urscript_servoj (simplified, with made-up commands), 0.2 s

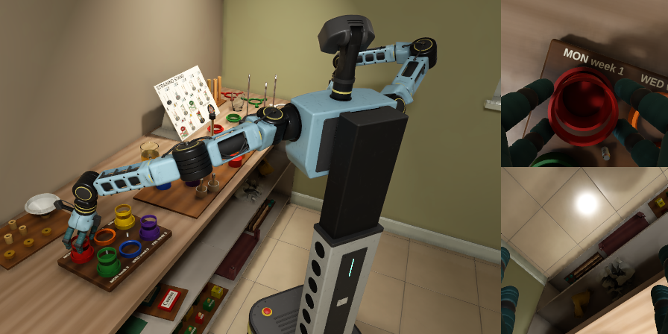R joints -23 127 28 122 119 -73 -47, 395 -262 284, 0 0 -100, 0 100 0, 112, tips 19 -66 131, 19 66 131, -19 66 131, -19 -66 131. L joints 106 110 -126 50 -79 54 -96, 163 817 86, 16 23 -96, 82 -58 0, 46, tips 19 31 131, 19 -31 131, -19 -31 131, -19 31 131. Torso joints 742. Base. Camera -861 782 927, 76 -40 -51, -43 -90 6
right: servoj([-0.4059, 2.2084, 0.4839, 2.1210, 2.0770, -1.2756, -0.8145])
right: rq_move(0)
right: set_thumb([0.019, -0.066, 0.131])
right: set_index([0.019, 0.066, 0.131])
right: set_middle([-0.019, 0.066, 0.131])
right: set_ring([-0.019, -0.066, 0.131])
left: servoj([1.8427, 1.9165, -2.1927, 0.8725, -1.3733, 0.9484, -1.6718])
left: rq_move(150)
left: set_thumb([0.019, 0.031, 0.131])
left: set_index([0.019, -0.031, 0.131])
left: set_middle([-0.019, -0.031, 0.131])
left: set_ring([-0.019, 0.031, 0.131])
set_torso([0.742])
set_base([0.000, 0.000, 0.0000])

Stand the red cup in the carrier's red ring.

right: servoj([-0.4044, 2.2062, 0.4824, 2.1214, 2.0760, -1.2762, -0.8156])
left: servoj([1.6780, 1.9991, -1.9151, 1.0871, -1.5094, 1.0426, -1.5260])
left: rq_move(110)
left: set_thumb([0.018, 0.040, 0.131])
left: set_index([0.019, -0.040, 0.131])
left: set_middle([-0.019, -0.040, 0.131])
left: set_ring([-0.019, 0.039, 0.131])
set_base([0.000, 0.000, -0.0002])
